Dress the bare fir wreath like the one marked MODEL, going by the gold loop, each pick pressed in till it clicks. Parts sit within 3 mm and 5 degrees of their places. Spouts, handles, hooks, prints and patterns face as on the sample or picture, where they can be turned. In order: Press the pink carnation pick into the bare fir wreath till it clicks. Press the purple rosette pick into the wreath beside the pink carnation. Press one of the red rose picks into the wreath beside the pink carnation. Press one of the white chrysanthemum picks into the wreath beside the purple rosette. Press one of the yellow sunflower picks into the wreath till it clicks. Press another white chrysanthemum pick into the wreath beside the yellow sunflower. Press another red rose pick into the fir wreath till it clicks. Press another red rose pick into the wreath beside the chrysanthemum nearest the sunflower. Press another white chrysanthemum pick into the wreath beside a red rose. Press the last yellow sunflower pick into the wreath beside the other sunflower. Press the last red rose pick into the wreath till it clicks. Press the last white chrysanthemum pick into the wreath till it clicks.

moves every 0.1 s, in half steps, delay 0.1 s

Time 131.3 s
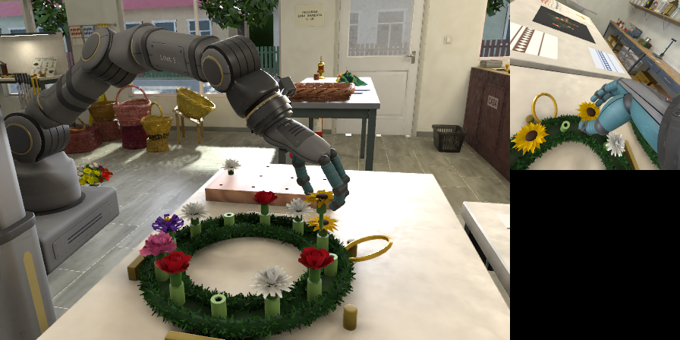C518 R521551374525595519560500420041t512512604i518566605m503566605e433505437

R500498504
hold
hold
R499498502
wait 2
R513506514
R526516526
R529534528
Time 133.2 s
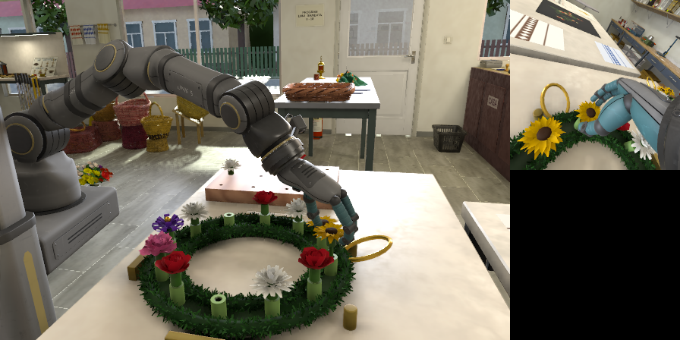C518 R526566378525595519560500420044t512510604i518566605m503567605e437510439

R498514504t501518498i500490499
R498528504t502529494i499483497m501490498
R499538502t503536490i499478495m501487497
R499534502
R499526502
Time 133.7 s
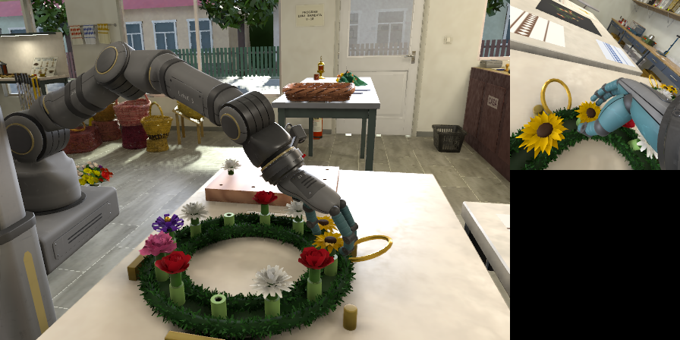C518 R526571378525595519560500420046t512509604i518567605m503568605e438511439

R499520502
R497518501499500502500
R497514501
R497500501
R497486501
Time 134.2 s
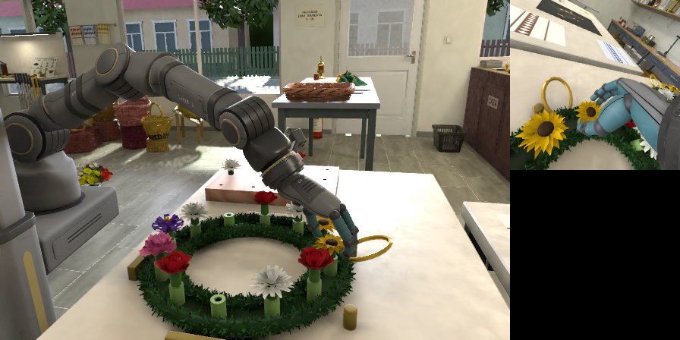C518 R526571378526595518560499420047t514509604i519568605m503568605e438512439

R497484501
hold
hold
hold
hold
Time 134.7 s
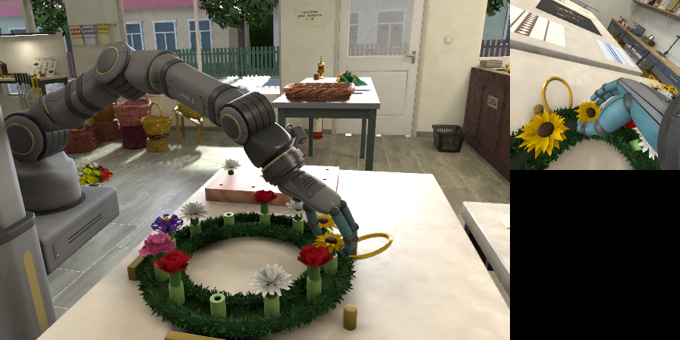C518 R526570378525595518560500420047t513508604i519568605m503569605e438511439

R499498502t501528494i499482497m501489498
R499502502t500510500i500494500m500496500
R499500502t500499500i500501500m500501500
R499492502t500499500i500501500m500501500
R497474503t500499500i500502500m500502500
R498454506t500498500i500502500m500502500
R497432516501502498500t500494500i500505500m500505500
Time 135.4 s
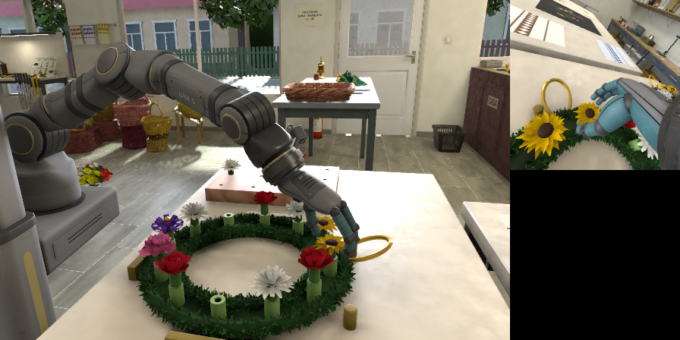C518 R526569378525595518560500420052t513506604i519570605m503571606e438511439

R498422534503504497500t500491500i499510500m500510500
R499426569505506493500t500493500i499508500
R499444600506508492500t500497500m500504500
R497466625506508492500m501501499
R497482636506510492500t500501500
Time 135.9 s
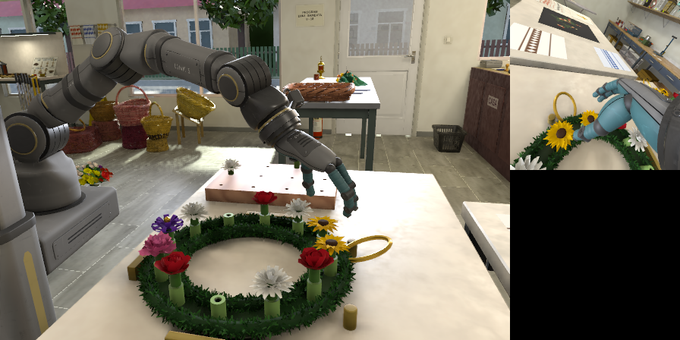C518 R526556387529594519557499418070t513498605i518579606m503580606e434504446

R496492637507510490500
R498496638508512491500
R497498640508512491500
R497500640507512490500e466496594
R497502640507512488500e466504596
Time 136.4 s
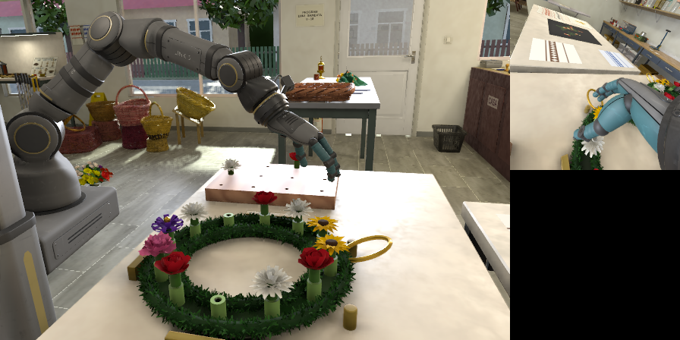C518 R526553415537590522551500414069t513499605i518580606m504580605e427496465

R497502640507512488500
R499500641505512487500
R499500641505512487500
R499500641505512487500
R498500638505512487500
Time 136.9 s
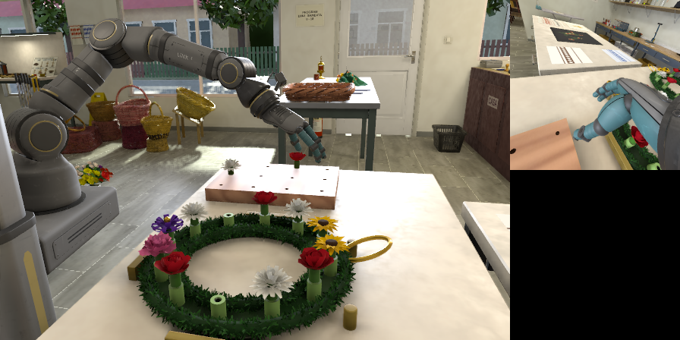C518 R526553443547586522543500410069t513499605i518580605m504580605e419499485

R498500638505512487500
R498502638505510487500
R497506640505510489500
R498512638505510489500
R499524634505510489500
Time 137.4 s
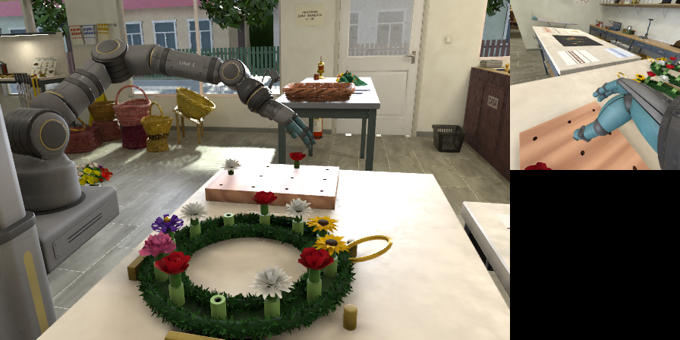C518 R526554472556580521536500407069t513499605i518580605m504580605e412509502

R499540624505510489500
R499560593504508491500
R498574560501506492500
R499574528
R500562511501502498500
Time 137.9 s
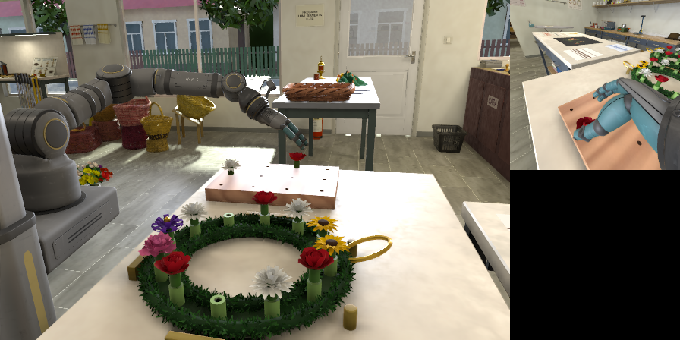C518 R526562495563576519529500404069t513499605i518580605m504580605e408524511

R501540503
R500520500
hold
hold
hold
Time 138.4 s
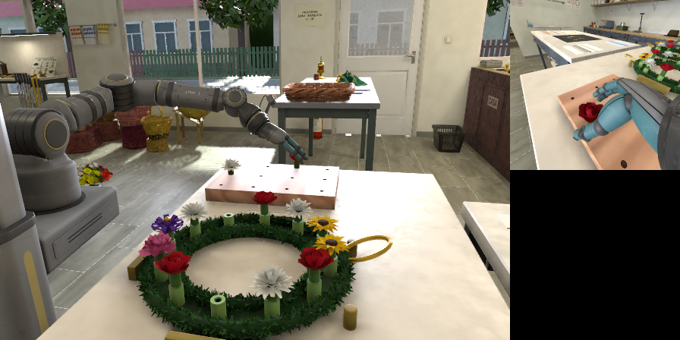C518 R526571496564575519528500404069t513499605i518580605m504580605e409529512

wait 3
R501500498
hold
hold
Rt500505500i500495500m500494500
Rt500511500i500489500m500488500
Rt500512500i500489500m500488500
Rt500511500i500489500m500488500
Rt500511500i500489500m500488500
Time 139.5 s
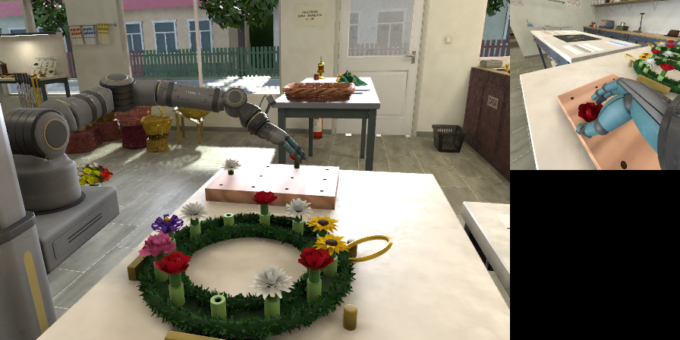C518 R526571496564575519528500404048t513509605i518569606m504569605e409529512

Rt500510500i500489500m500490500
Rt500503500i500500499m500500499
Rt500508499i499499499m500500499
Rt501513498i499497499m500499499
Rt501511498i500495499
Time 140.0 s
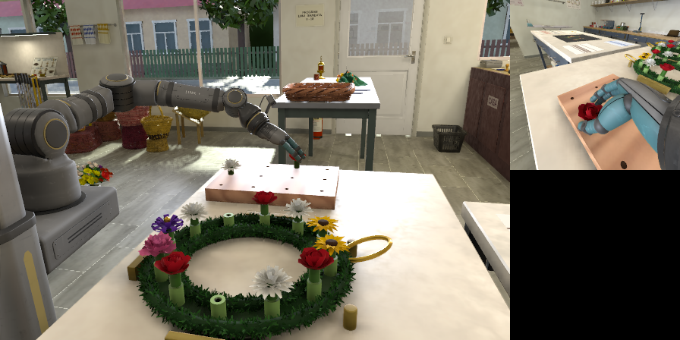C518 R526571496564575519528500404041t513512605i518565605m504566605e409529512

R498490499t501512498i500491499m500493499
R498474499t500507499i500493499m500494499
R498448499
R499422497
R493402486
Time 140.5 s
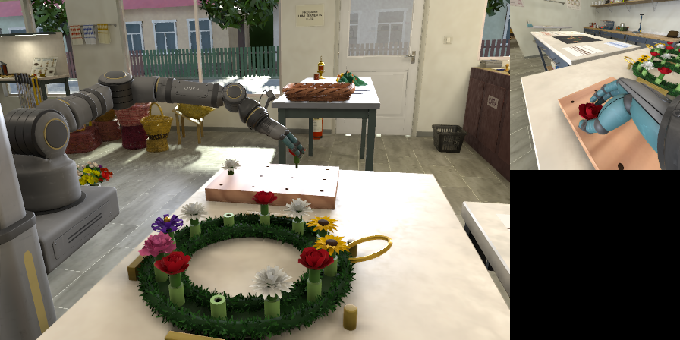C518 R526566496564575519528500404038t513514604i518563605m504564605e408527512

R482394466e481446490
R468404438
R454426413
R446452397500502500500
R441474388t500508499
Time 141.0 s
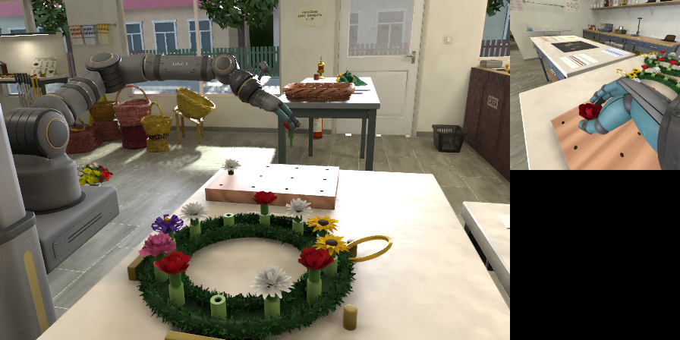C518 R520547485564575519529500404037t513514604i518563605m504564605e404516509

R439488383t500510499i500495500
R437496382t500511498i500494499m500496499
R437498382
R437500382t501513498i500492499m500494499
R437500382499502502500t501512498
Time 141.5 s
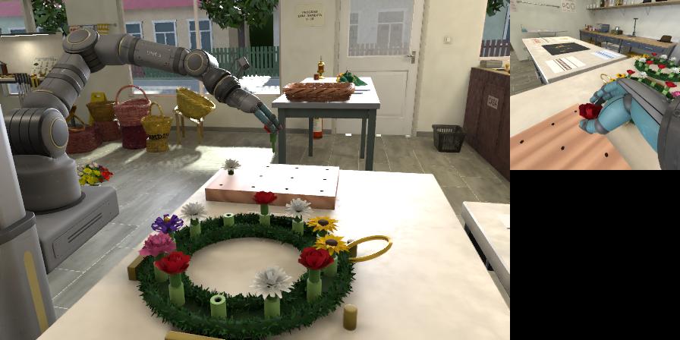C518 R508545461564575519528500404036t512515604i518563605m504564605e395502503

R437500382
R438500380
R439502383500502500500
R440506385
R442508391
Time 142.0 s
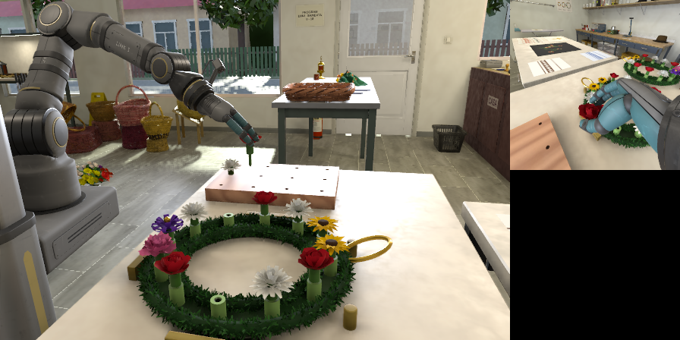C518 R495544436564575518527500404035t513515604i518562605m504562605e390488489

R448512402
R458518419t501511499i499494499
R470518444t501512498i499493498
Rt501508499i500496499m500496499
R493506491
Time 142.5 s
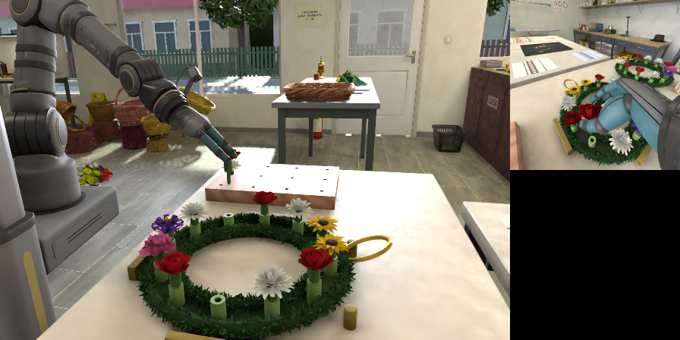C518 R485547418564575518527500404034t513515604i517562605m504562605e386480472

hold
hold
hold
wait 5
R500522504
R498544506
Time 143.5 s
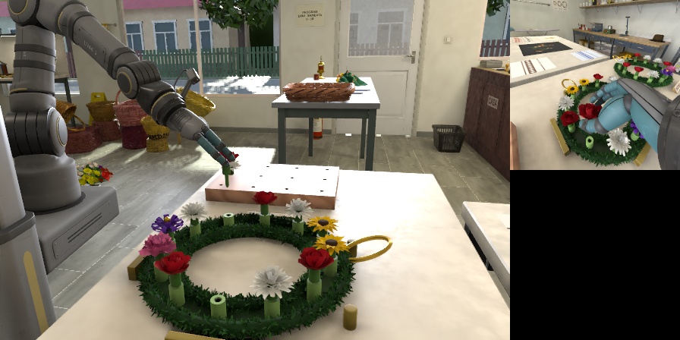C518 R485548418564575517526500404035t513515604i518562605m504562605e386479471

R498566506
R498574504
R499568502
R499554502
R499532502
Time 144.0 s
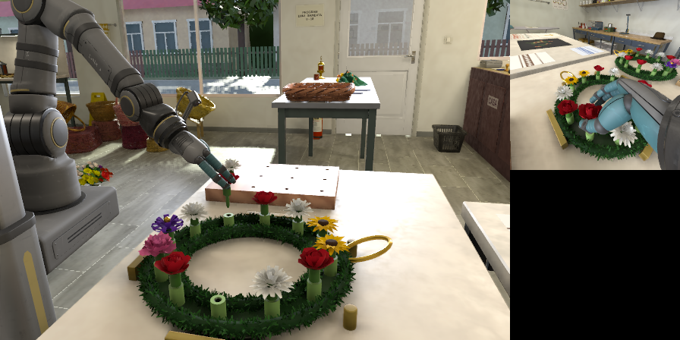C518 R484560418564575517526500404036t513514604i518562605m504563605e392479465

hold
hold
hold
hold
R501514503t501514498i499493499
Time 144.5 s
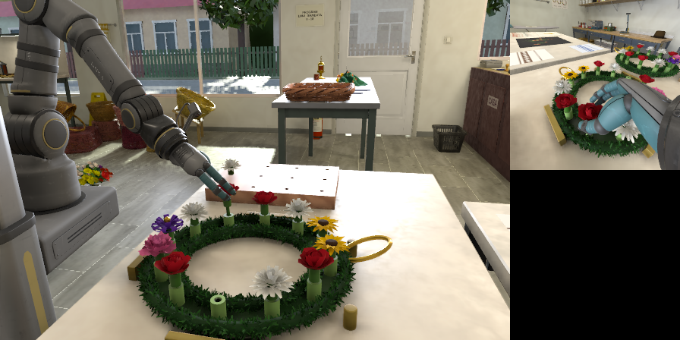C518 R484564418564575517526500404039t513512605i518563605m504564605e394478462

R501528503t502522496i499488498m500491498
R502538501t502527494i499484497m500489497
R502536501t503530492i499482496m500487496
R501528503t503532491i499481495
R498522504t503535489i499479494m500486496
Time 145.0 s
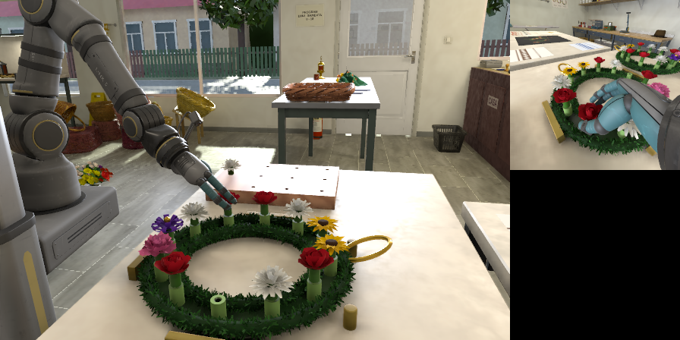C518 R484569418564575517526499404039t513512605i518563605m503564605e398479461

Rt501536488
R498514504t501536488i498478493
R500500504
R500488504
R500486504
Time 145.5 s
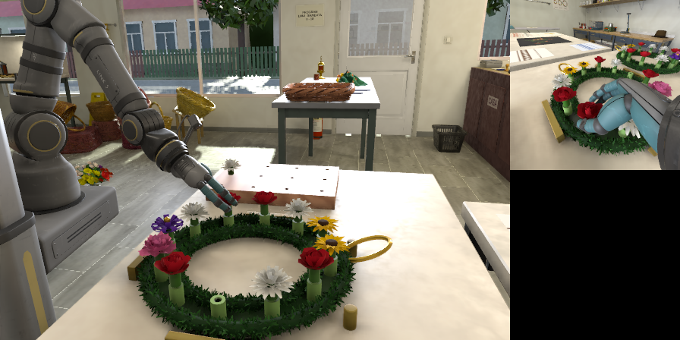C518 R484569418565574517527499404039t516512605i519563605m503564605e399479461

hold
hold
hold
hold
hold
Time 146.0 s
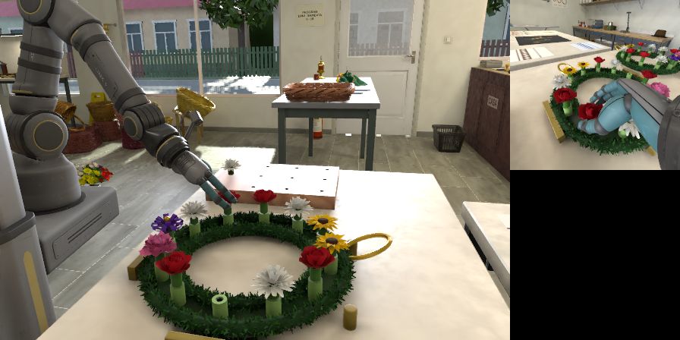C518 R485568418564575517526500404039t514512605i518563605m502564605e397479461

R499500502t502519497i500488498m501493499
R499502502t500499500i500499500m500499500
R499500502i500501500m500501500
R499494502t500499500i500501500m500502500
R499478502t500499500i500502500m500502500
R499464502t500498500i500502500m500502500
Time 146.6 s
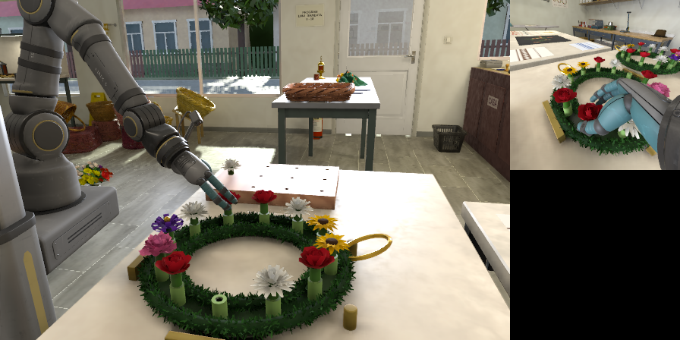C518 R484568418564575517526500404044t513510605i518565606m502566606e397479461

R500448511499500502500t500493499i499508499m500507499
R500436522t500489500i500513500m501512500
R499430548t499490500i500512500m501512500
R498436582501502498500m501507500
R497452610t499498500
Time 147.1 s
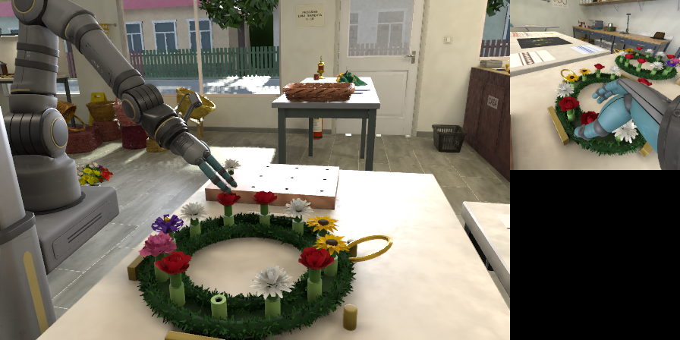C518 R484558421563576517526500404065t513500605i518577606m503577606e390479469

R495472628
R495486635t500501500e444590632
R497496636499502502500e442598615
R497498636e442602595
R497500636
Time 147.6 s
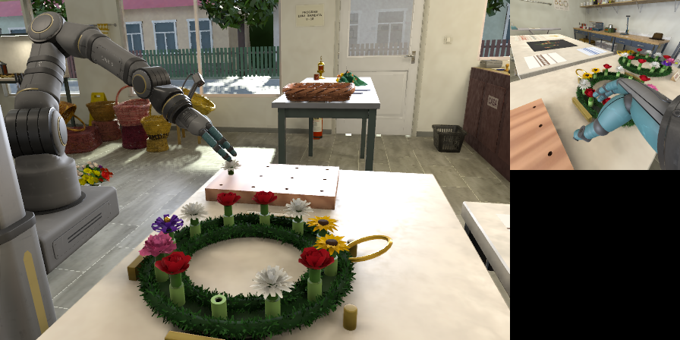C518 R483551446564575517525500403069t512499605i518580605m503580605e379495498

R495506635
R496512633500500500500
R495526628
R497544620500502500500
R498564597
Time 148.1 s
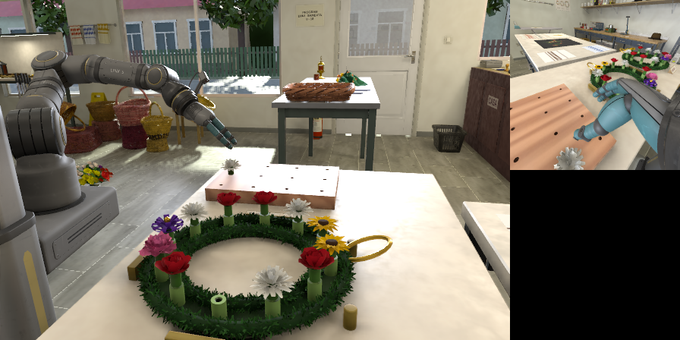C518 R483553473564575516524500403068t513499605i518580605m503580605e369515512

R499578565
R501580533
R501570513
R501550503
R500528500
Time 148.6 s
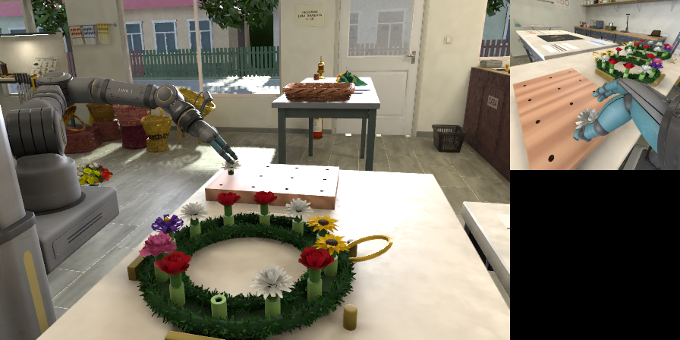C518 R482568487564575515523500403068t513499605i518580605m503580605e367527515

hold
hold
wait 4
R501500498
hold
hold
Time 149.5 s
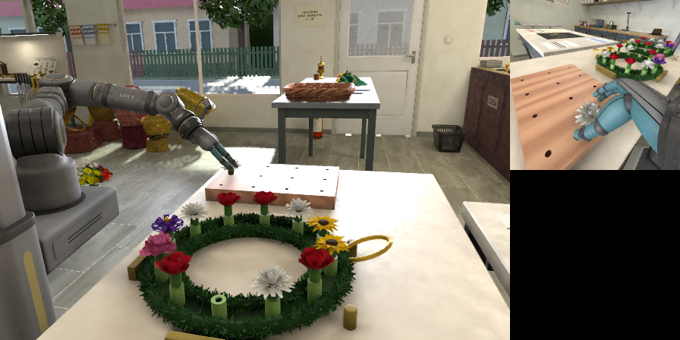C518 R482571487564575515524500403068t513499605i518580605m503580605e367528516

hold
Rt500502500i500498500m500497500
Rt500508500i500492500m500492500
Rt500511500i500489500m500488500
Rt500511500i500489500m500488500
Rt500511500i500489500m500488500
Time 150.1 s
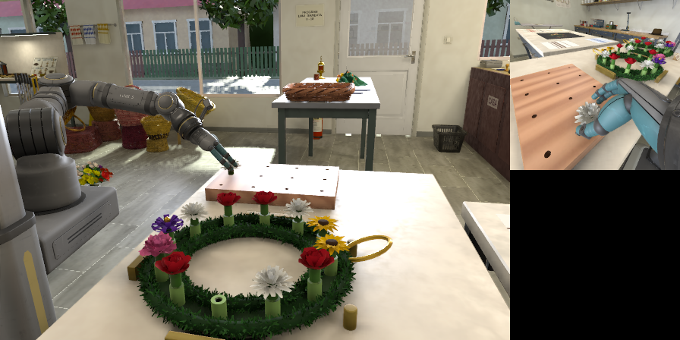C518 R482571487564575515524500403053t513506605i518571606m503571605e367527516

Rt500502500i499500500m500500499
Rt500507500i500499500m500500499
Rt501512499i500497499m500499499
R500496500t501512499i500494499
R500482500t501512499i500492499m500494499
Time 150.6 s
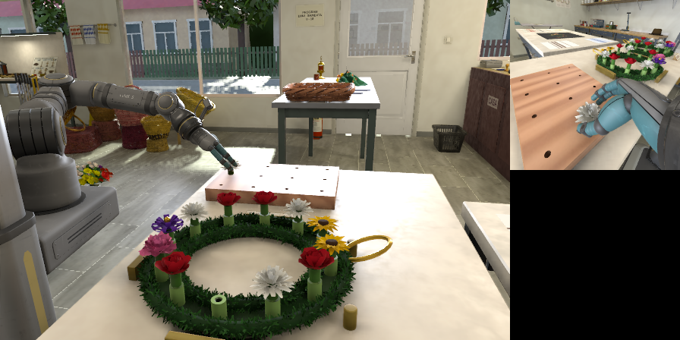C518 R482571487564575515524500403049t513509605i518570605m503570605e367527516

R500460500t500512499i499490499m500493499
R501428498500504500500m500493499
R501402492500508500500t500512499
R502392466500514500500
R503396436500520500500
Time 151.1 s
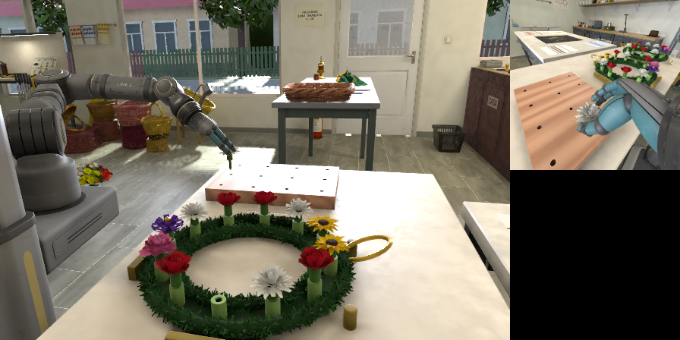C518 R482559486564575514521500402045t512510605i517567605m503568605e367525515

R503418401500524500500
R503442380500524500500
R503468366500526500500
R502484362500528500500
R503494360498528499500
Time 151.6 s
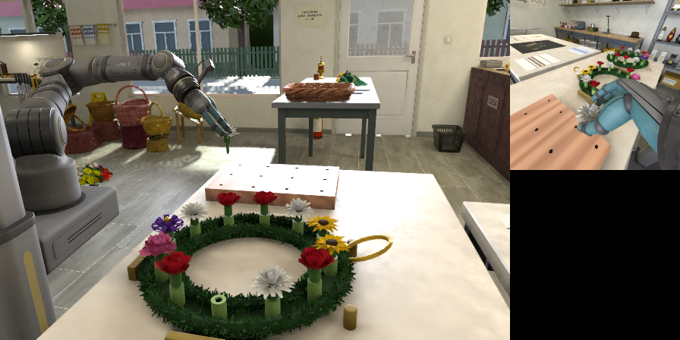C518 R483545464565575504505500400044t512511605i517566605m503567605e373518514

R504498358498530499500t501513498i500492499m500494499
R504498358498530499500
R504498358500530500500
R503500360500530500500
R501500359500530500500
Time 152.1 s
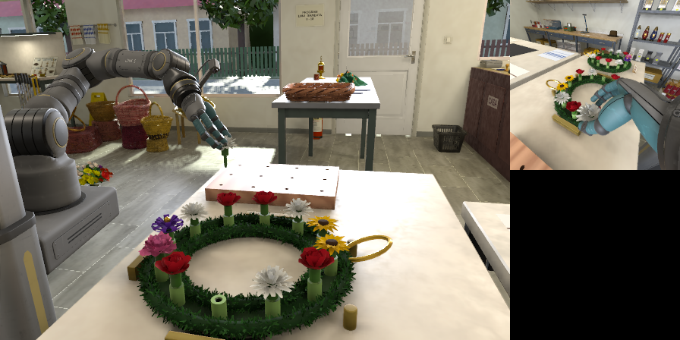C518 R483545434565576490484500401042t513512604i517566605m503566605e389512511

R501500359498530499500
R503498360498530499500
R503498360498530499500
R504498358500530500500e604500434
R504498358500530500500
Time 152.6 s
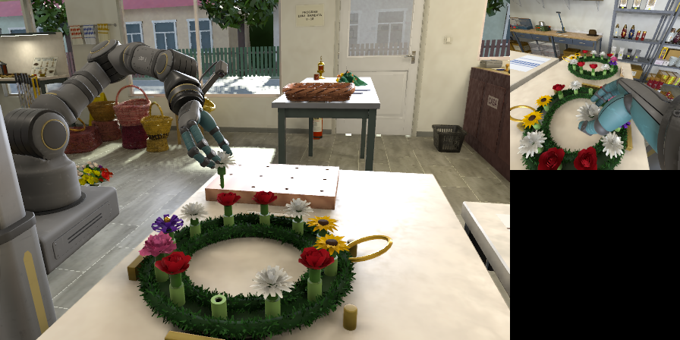C518 R484545404561576476463500407042t513512604i517566605m503566605e410508502

R504498358500528500500
R501500359498526499500
R501500359498526499500
R502502364498524499500
R503506371498522499500
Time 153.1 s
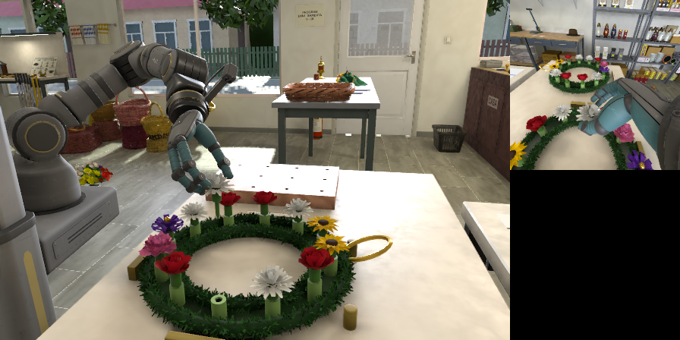C518 R484545374555576464446500416042t513512604i517566605m503566605e430510484

R502512392498518499500
R501518416501512498500
R502514449501508498500
hold
hold
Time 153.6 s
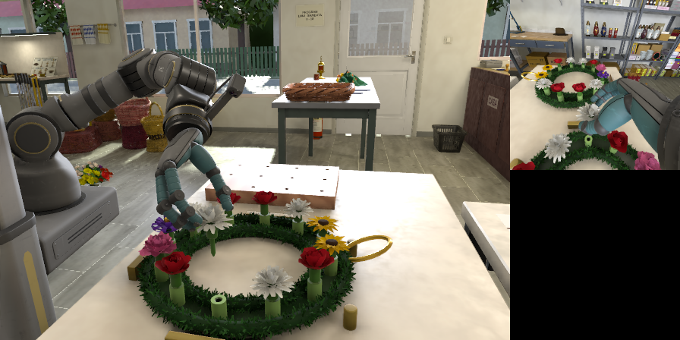C518 R484548354551576459437500422042t513512604i517566605m503566605e439514466

hold
hold
Rt499512499
hold
R498498504
hold
